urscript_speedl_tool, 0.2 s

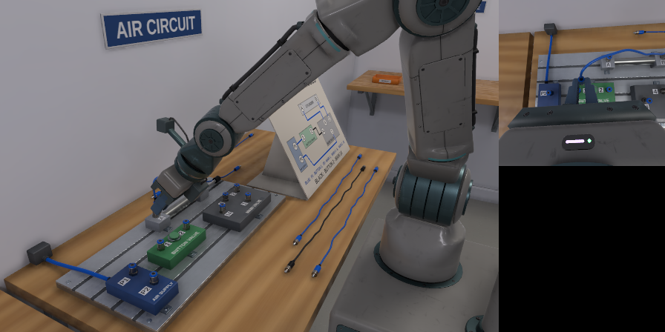R -174 379 659, -56 78 27, 44 1 90, 10. Base. Camera 516, 0 41 91, 100 0 0

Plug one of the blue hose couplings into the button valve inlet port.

speedl(in_tool([-0.048, -0.043, 0.017, 0.24, 0.33, -0.26]), a=5)
rq_move(255)
set_base([0.000, 0.000, 0.00])
